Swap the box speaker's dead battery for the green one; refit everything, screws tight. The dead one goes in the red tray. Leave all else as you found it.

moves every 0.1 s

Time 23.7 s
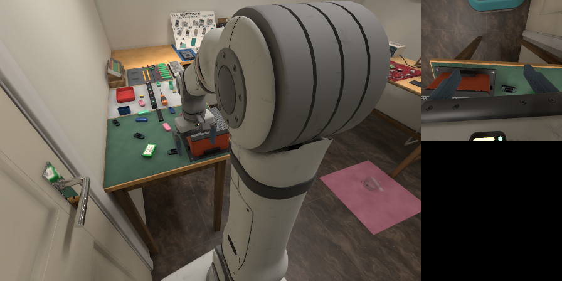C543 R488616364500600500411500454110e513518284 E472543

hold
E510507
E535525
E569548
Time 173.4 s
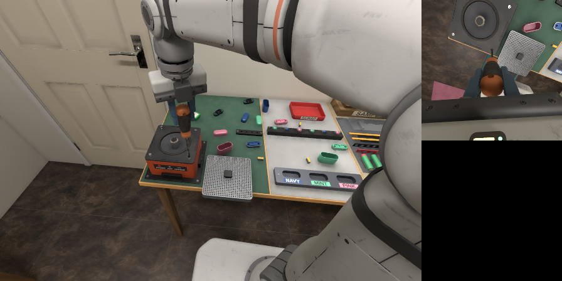C548 R483582339500600500594500535031e536516264 E508548

hold
hold
R500497500
R500493500
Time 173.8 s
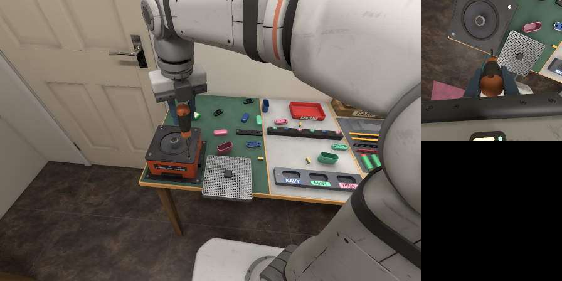C548 R483581339500600500594500535031e536516264 E508548

R500491500
R500492500500504500500
R500494500500524500500
R500497501500545500500
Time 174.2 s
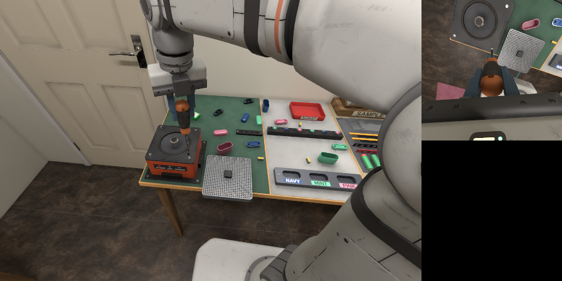C548 R483578339500600500595500530031e536516264 E508548

R500499503500556500500
R500499505500559499500
R500499507500560499500
R501500509500559500500
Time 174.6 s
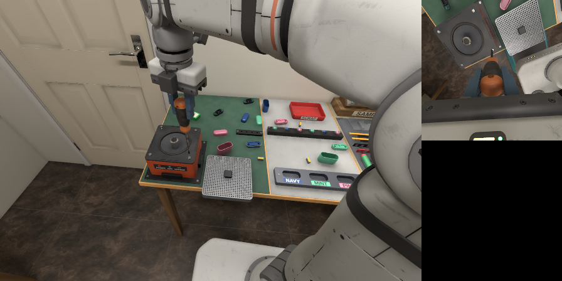C548 R483578341500600500583500444031e535516265 E508548

R502500511500559500500
R502500512500559500500
R502500514500560500500
R502500515500560500500
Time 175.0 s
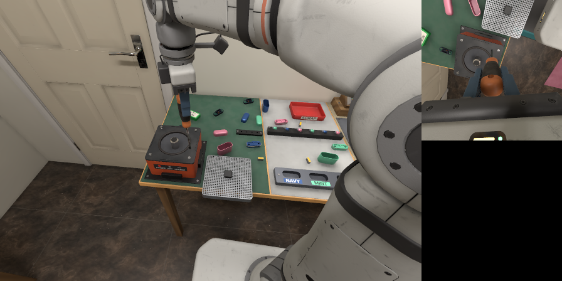C548 R484578346500600500512500401031e534516268 E508548

R502499516500559500500
R502500516500559500500
R503500517500559500500
R503500517500560500500
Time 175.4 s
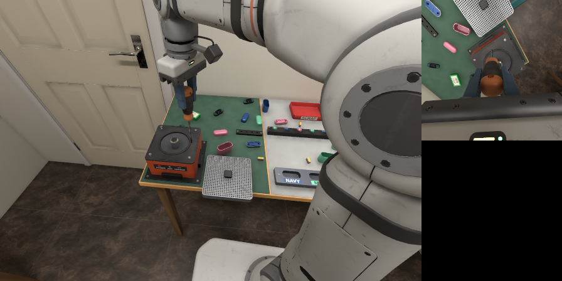C548 R485578353500600500434500425031e531517273 E508548

R503499517500560500500
R503499517500559500500
R503500517500559500500
R503500516500559500500
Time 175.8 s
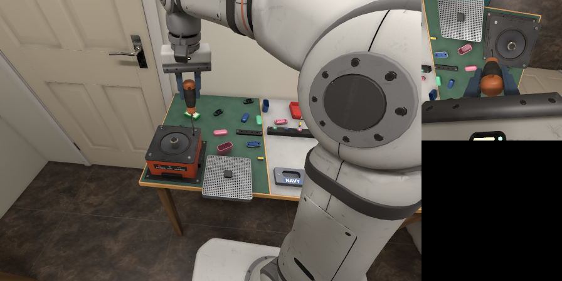C548 R486578360500600500400500501031e529518278 E508548

R503500515500560500500
R503500514500560500500
R502500513500559500500
R502499511500559500500
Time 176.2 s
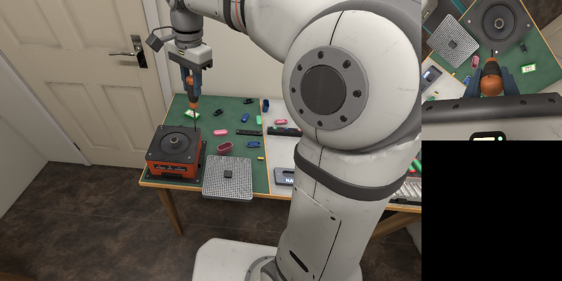C548 R487578366500600500435500576031e528520283 E508548

R501499509500559500500
R501500507500560500500
R501502505500560500500
R501503502500559500500
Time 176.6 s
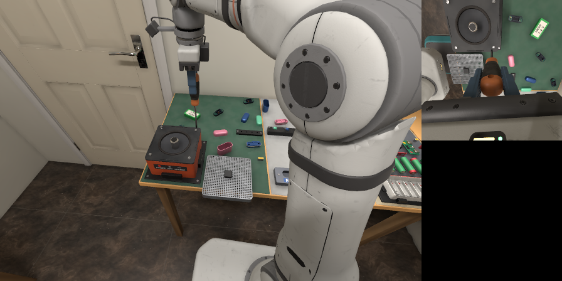C548 R488578369500600500514500599031e527520285 E508548

R500504500500559500500
R499504500500556500500
R499502500500536500500
R500500500500514499500
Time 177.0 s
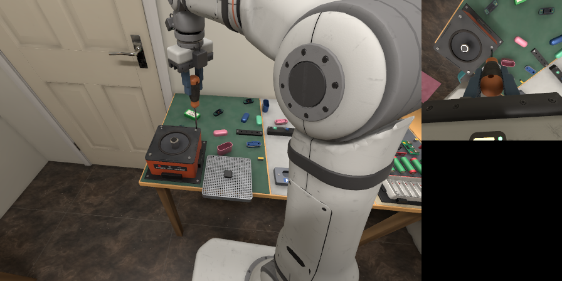C548 R488580369500600500576501565031e527520285 E508548

hold
R500499500500500500500
R500500500
R498502502
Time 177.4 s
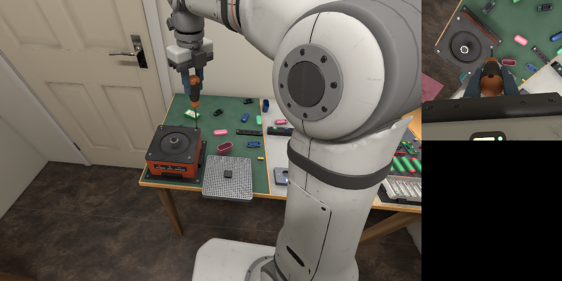C548 R488580369500600500578500563031e527520286 E508548

R497505503
R497506503
R499505501
R500504500
